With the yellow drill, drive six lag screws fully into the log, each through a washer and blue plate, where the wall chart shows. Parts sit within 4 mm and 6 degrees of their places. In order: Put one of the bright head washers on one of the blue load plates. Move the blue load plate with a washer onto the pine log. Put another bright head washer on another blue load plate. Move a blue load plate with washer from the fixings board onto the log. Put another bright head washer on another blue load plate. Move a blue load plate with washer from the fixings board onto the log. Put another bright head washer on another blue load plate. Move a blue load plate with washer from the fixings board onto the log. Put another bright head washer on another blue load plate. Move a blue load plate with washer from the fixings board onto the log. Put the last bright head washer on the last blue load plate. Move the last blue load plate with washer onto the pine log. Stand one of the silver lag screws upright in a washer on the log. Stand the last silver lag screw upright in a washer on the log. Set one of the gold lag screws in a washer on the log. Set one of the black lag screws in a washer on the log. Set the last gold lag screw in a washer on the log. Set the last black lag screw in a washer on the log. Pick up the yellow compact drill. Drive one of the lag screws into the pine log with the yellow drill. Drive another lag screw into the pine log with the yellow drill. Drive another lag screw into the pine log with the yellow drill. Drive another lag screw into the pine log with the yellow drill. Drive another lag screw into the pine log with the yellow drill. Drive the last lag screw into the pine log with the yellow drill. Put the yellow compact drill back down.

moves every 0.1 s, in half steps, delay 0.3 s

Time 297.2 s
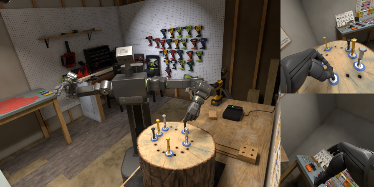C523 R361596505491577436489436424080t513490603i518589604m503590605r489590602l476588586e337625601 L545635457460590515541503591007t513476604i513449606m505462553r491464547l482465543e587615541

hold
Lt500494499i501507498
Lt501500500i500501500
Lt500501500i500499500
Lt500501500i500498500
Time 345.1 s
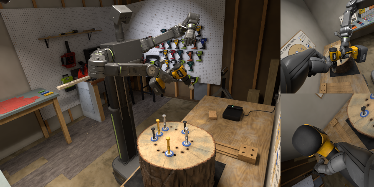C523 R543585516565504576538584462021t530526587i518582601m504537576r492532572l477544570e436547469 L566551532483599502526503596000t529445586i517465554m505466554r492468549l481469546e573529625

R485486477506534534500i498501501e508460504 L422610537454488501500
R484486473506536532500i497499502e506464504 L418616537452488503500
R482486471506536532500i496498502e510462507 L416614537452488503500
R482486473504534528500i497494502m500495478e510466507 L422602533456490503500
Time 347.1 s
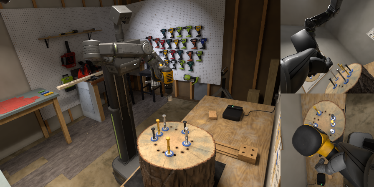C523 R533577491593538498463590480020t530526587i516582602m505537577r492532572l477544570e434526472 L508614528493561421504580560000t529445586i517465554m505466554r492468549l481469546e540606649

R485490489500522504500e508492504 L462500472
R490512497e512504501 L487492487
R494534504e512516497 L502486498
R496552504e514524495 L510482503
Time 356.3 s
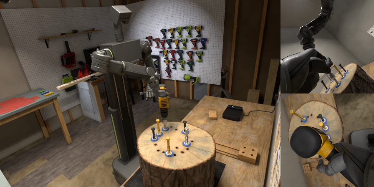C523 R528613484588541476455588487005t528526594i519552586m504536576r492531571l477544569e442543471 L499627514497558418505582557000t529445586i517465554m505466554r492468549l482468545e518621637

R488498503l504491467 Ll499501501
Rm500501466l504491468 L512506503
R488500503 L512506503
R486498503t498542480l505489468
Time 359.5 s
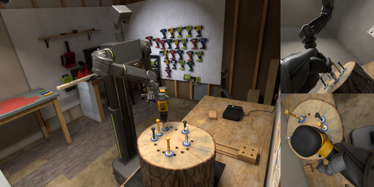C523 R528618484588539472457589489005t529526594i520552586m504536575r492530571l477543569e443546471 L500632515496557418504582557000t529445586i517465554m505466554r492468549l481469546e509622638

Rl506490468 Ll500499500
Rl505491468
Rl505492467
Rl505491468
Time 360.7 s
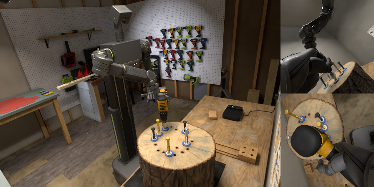C523 R528618484588539472457589488005t529526594i520552586m504536575r492530571l476543569e443546471 L500632515496557418504582557000t529445586i517465554m505466554r492468549l481468546e509622638

R488496505t498542479l505491468
R502490506504500504500 L498498506498502500500
hold
R500490506504498504500t498541480 Ll499500500
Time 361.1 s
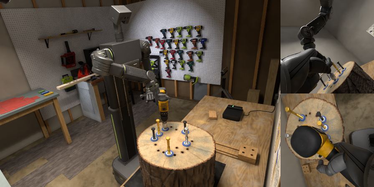C523 R528619484588540475456589487005t529526594i520553586m504536575r492530570l476543569e443546471 L499633514498558418505582558000t529445586i517465554m505466554r492468549l481469546e508622638

Rm500501466
R498492506504504500500t496542479l506491469
Rt497543479l505492468 L496498504500502502500l501499500
Rl506491468
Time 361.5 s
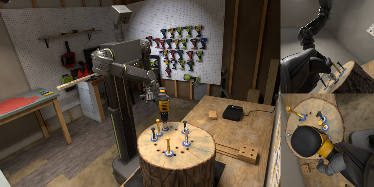C523 R528619484588542477455588486005t529527593i520553586m504536575r492530570l476543568e443546471 L499632514498557418506582557000t529445586i517465554m505466554r492468549l481469546e507622638

R498490506t497543479l506491469 L496494504
R498480506l506490469 L494484506
R498466506l505492468 L490472505
R496454506l506491469 L486460505
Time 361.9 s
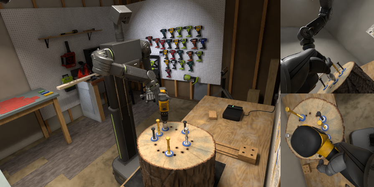C523 R528619484588541475455588487005t528526594i520553586m504536575r492530570l476543568e443546471 L498632514497557418506582557000t529445586i517465554m505466554r492468549l482468546e508622638

R496446506 L480452505
R494444506l505492468 L480450507
R496448506l506491468 L480456507
R496462504t497544477l506491469 L486470507
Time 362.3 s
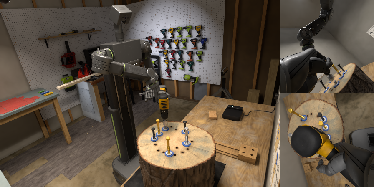C523 R529613484588541476456589487005t528526594i520553586m504536575r492530570l476543568e442543471 L497627514497557418505582557000t529445586i517465554m505466554r492468549l482468546e515621637

Rl506490469 L492484506
Rt497544478l505492468
Rl506491469
R496492506t499542478i495486457
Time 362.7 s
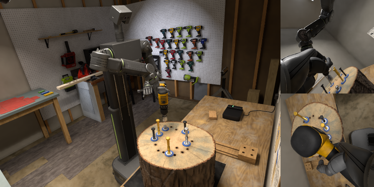C523 R528608484588540476456589487005t527526594i520553586m504536575r492530570l476543568e441540471 L494622515497557418505582557000t529445586i517465554m505466554r492468549l482468546e521620635

Rt498542480l505492468
Rt498544478l506491468
Rl506491469
Rl506490469
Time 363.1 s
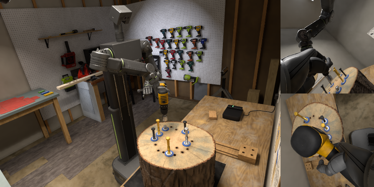C523 R529607484588540476456589487005t528527594i520553586m504536575r492530570l476543568e441540471 L494621515496557418506582557000t529445586i517465554m505466554r492468549l482468546e522620635

Rt498542479i496482467l506491469
R496492506504498506500i498488487
Ri500509503
Ri500509504
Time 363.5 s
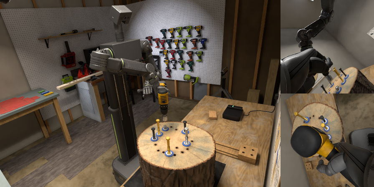C523 R528607484588540476456589487005t528526594i520553586m504536575r492530570l476543568e441540471 L494621515496557418506582557000t529445586i517465554m505466554r492468549l482468546e521620635

R496492504504500504500t497541481i500510504
Rt497539482i500510502m500496473
Rt496538482i500511502
Ri500511501
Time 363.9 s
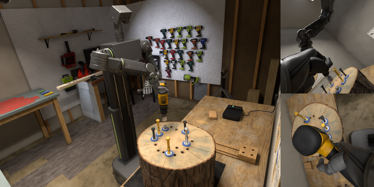C523 R529607485588541476455588486009t529529593i519564590m505537575r492531570l476544568e441540471 L494621515496557418506582557000t529445586i517465554m505466554r492468549l482468546e521620635

Ri500511500
Ri500510500
Ri500504501m500495482
hold
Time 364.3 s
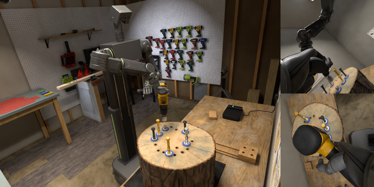C523 R529607484588541476456588486016t529527594i519576592m505537575r492531570l476544568e441540471 L494621515496557418506582557000t529445586i517465554m505466554r492468549l482468546e521620635

hold
Ri499495504
hold
Rt496548480i499495504m500495486
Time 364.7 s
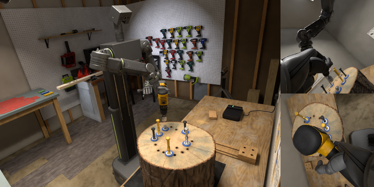C523 R529607484588541476456588486026t530521594i519582592m505538576r492531570l476544568e441540471 L494621515496557418506582557000t529445586i517465554m505466554r492468549l482468546e521620635

Ri499495503
Ri499495503
Rt496550479i500495503
hold
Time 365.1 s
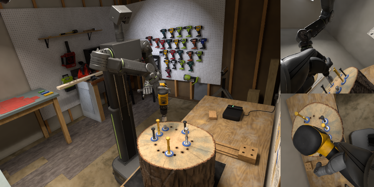C523 R529607484588541476456588486027t530517594i518577597m505538576r492531570l476544568e441540471 L494621515496557418506582557000t529445586i517465554m505466554r492468549l482468546e521620635

Ri500494503m500495488
Ri500494503
Rt496549480i500494503
Ri501494503
Ri501494503
Rt496548481i501494503
hold
R494500506504502504500 L502508504500500502500
R494518506502504500500e506512500 L510526507500502506500
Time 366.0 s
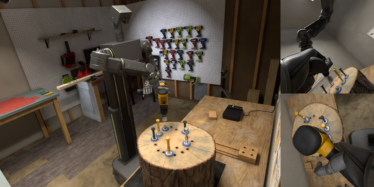C523 R529607484588541476456588486029t530519594i518583601m505538577r492531571l476544568e441540471 L494621515496557418506582557000t529445586i517465554m505466554r492468549l482468546e521620635

R496528502e508520500 L518540507
R498530498502504500500e508520500 L524540501
R500518496e506510500 L522530499
Re504502500
Le500498496
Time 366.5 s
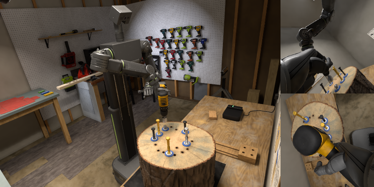C523 R529610484588539475457589486028t530520594i519584601m505538577r492531571l476544568e441542471 L496625515495557418504582557000t529445586i517465554m505466554r492468549l482468546e518621637

R496494506e500494500
Re504496500 Le512500495
Re500494500
Re504494500 Le502498496
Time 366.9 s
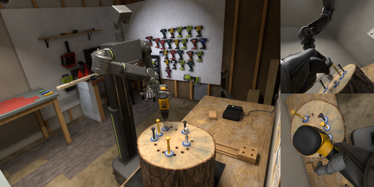C523 R529614483589538473458590486028t530520594i519584601m505538577r492531571l476544568e442545471 L499629514494557418504582557000t529445586i517465554m505466554r492468549l482468546e515621637

Re500492500
hold
hold
R490494505 L500502504
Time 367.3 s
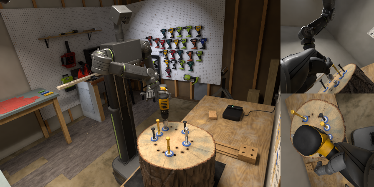C523 R529614483589538473458589486028t530520594i519584601m505538577r492531571l476544568e442545471 L499629515494557418504582557000t529445586i517465554m505466554r492468549l482468546e516621637

R486498507 L500506504
R486502507e498500500 L500510504
R490504505e500500500 L502512502
R494502506e502496500 L502508502
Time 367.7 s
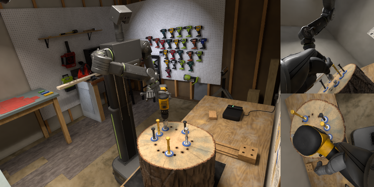C523 R529614483589538473458589486028t530520594i519584601m505538577r492531571l476544568e442545471 L499629515494557418504582557000t529445586i517465554m505466554r492468549l482468546e515621637

Re504496502 L504504502500500500500
R496498506 L502506504e502502498
R496502506 L504508504e494502498
R496502506 L502508504e486500499
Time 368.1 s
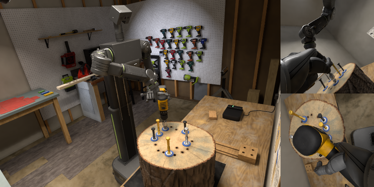C523 R528616483589538473458590486028t530520594i519584601m505538577r492531571l476544568e441546471 L499631514494557418504582557000t529445586i517465554m505466554r492468549l482468546e511622638

R494502506 L502508504e488502497
Le496500498
hold
hold
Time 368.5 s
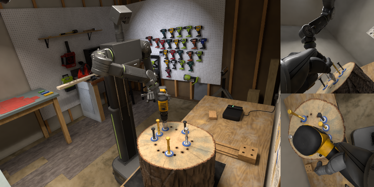C523 R528617483589538473458590486028t530520594i519584601m505538577r492531571l476544568e442547471 L500632514494557418504582557000t529445586i517465554m505466554r492468549l482468546e510622638

hold
hold
L500498504
Rt499542487i499450480m500496474r500501478l506488476 L498498504
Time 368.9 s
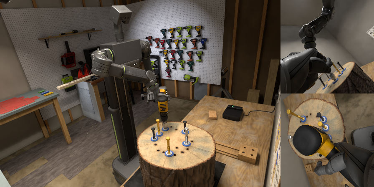C523 R528618483588538473458590487028t530520594i519584601m505538577r492531571l476544568e442547471 L500633514494557418504582557000t529445586i517465554m505466554r492468549l482468546e509622638

Rt499539490i498446449m500497472r499502477l507486473 L496498504
R494492508t496547482i499461443m500498471r499503475l506488469
R494492508t494553478m500499470r499504473l505489469
R494492508t494553478i497482459m499500469
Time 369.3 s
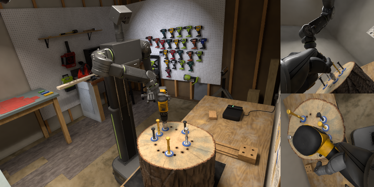C523 R528618483588538472457589487018t532517595i518558591m505538576r492531571l476543569e442547471 L500633514494557418504582557000t529445586i517465554m505466554r492468549l482468546e509622638

R493492510t495549480m499501468r499504472l505491468
Rt495549477m499501467r499504471
Rm499501466r500504470
R494494508t496545480l506490468
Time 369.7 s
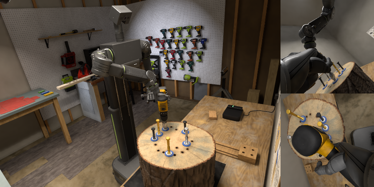C523 R528618484588538473457589487010t529523595i519555585m504537575r492531571l476544569e442547471 L500633514494557418504582557000t529445586i517465554m505466554r492468549l482468546e508622638

Rt497542480i496483459r500504469l505492468 L498496504
R494496508t496541480r500504468 Ll500500501
Rl505491469
R494496506t497540481l505492468 L500498504
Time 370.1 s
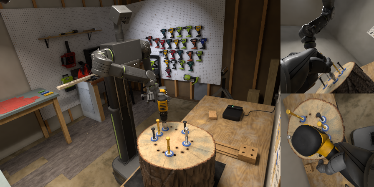C523 R528618484588538473457589487006t529527594i519555585m504537575r492530570l476543568e442547471 L500633514495557418504582557000t529445586i517465554m505466554r492468549l482468546e508622638

R494496506i495483459r499504468 L500500504
R494498506t497540480 L500502502
Rt496542478l506490469
R494496506t496540480l505492468 L500502504
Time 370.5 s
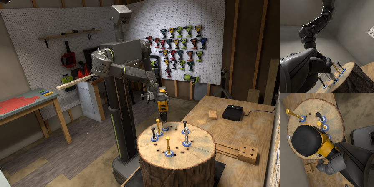C523 R528618484588538473457590487005t529528594i520555585m504537575r492530570l476543568e442547471 L500632514494557418504582557000t529445586i517465554m505466554r492468549l482468546e508622638

R492496506t497540480 L500502504l500500499
R494496506m499501466l505491469
Rl505492468 L508502504
R492496504l506491468 L514504505
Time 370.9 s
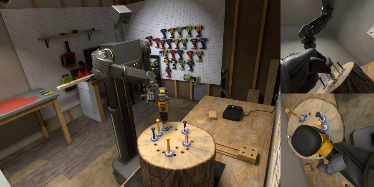C523 R528619484589539475457589486005t528528594i520554586m504537575r492530570l476544568e442548471 L499633514495557418505582557000t529445586i517465554m505466554r492468549l482468546e507622638

R490494501t498542479l506491469
Rt496543478r500505468 L514504505
R490492503t496542479l507490469 Ll499500501
Rt497543478l506491468
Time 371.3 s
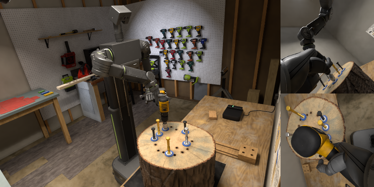C523 R528620484589540477456589484006t529527594i520554586m504537575r492530570l476543568e443548471 L498633514497557418506582557000t529445586i517465554m505466554r492468549l482468545e506623638

Rt497543478
Rm500501466l506492469
Rl507490469
Rl506492468
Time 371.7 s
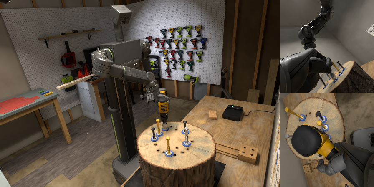C523 R528620484588539474457589486005t528527594i520554586m504537575r492530570l476544568e443548471 L499634514496557418505582557000t529445586i517465554m505466554r492468549l482468546e506622638

Rt499541479l506492469
Rt499541480l506491469
Rt497543478l506492468 Ll500501500
hold
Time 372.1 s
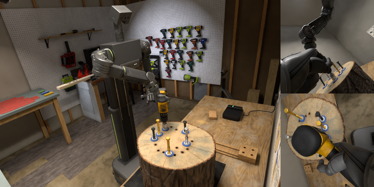C523 R528620484588538473457590487005t528527594i520554586m504537575r492530570l476543568e442549471 L500634515495557418504582557000t529445586i517465554m505466554r492468549l481468546e506622638

Rr499505468l506491469
Rl506490469 Ll501500500
Rl505492468
Rt499542478l506491469
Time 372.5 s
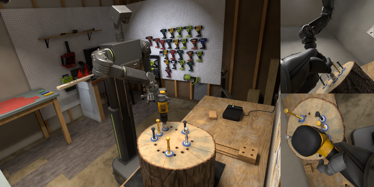C523 R528620484588538472458590487005t527527594i520554586m504537575r492530570l476543568e442549471 L500634515495557418504582557000t529445586i517465554m505466554r492468549l481469546e506622638

Rt498542479
Rt499542479l505492468 Ll500499500
Rt498542478l506491468
Rl506491469
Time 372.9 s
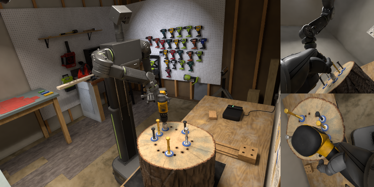C523 R528620484588538472458590487005t528527594i520554586m504537575r492530570l476543568e442549471 L500634515495557418504582557000t529445586i517465554m505466554r492468549l482469546e506622638

Rt498542479m499501466l506490469
Rl505492468
Rt498541480l506491469
Rt496542479
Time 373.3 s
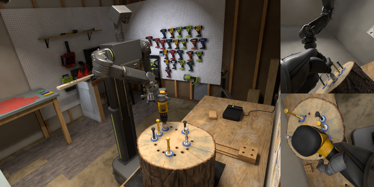C523 R528620484588538472458590487005t529528593i520554586m504537575r492530570l476543568e442549471 L500634514495557418504582557000t529445586i517465554m505466554r492468549l482468546e506622638

Rt496543478l505492468 L498502502
R494494506t496542479l506491468
Rt497542478l506491469
Rt497542479l507490469 Ll500501500
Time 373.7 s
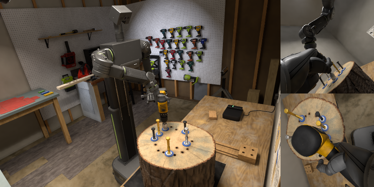C523 R528620484588538472458590487005t528527594i520554586m504537575r492530570l476543568e442549471 L500634514495557418504582557000t529445586i517465554m505466554r492468549l482468546e506622638

R492494506l506492468 L500500504
Rt498542479l506491469
Rt497543477
Rl507490469 Ll499500500
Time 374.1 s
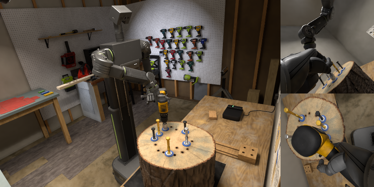C523 R528620484589539475457589485005t527527594i520554586m504537575r492530570l476543568e443549471 L499634514496557418505582557000t529445586i517465554m505466554r492468549l482469546e505623638

Rm500501466l506492468 L504500504
Rt499542479l506491469
Rt499540480 Ll500499500
Rr500506468
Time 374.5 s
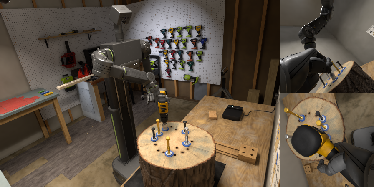C523 R528620484588538473457589487005t527528593i520554586m504537575r492530570l476543568e443549471 L500634514496557418504582557000t529445586i517465554m505466554r492468549l481469546e505623638

Rt498542477i495483459l505491469
Rt497542479l506491470
Rl506490470
Rl505491469
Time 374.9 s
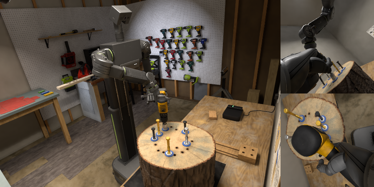C523 R528620484588538472458590487005t528528593i520554586m504536575r492530570l476543568e442549471 L500634514495557418504582557000t529445586i517465554m505466554r492468549l481468546e505623638

Rl505491470
hold
Rl505491469
Ll500501501
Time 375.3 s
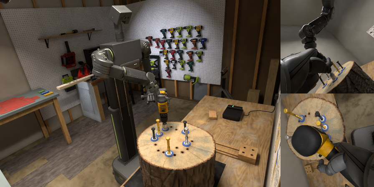C523 R528620484588537472458590487005t528527594i520554586m504536575r492530570l476543568e442549471 L500634514495557418504582557000t529445586i517465554m505466554r492468549l481468546e505623638

Rt497543478l505491470
Rt498543479l506490470
Rl505491469 Ll501500500
Rt499542479
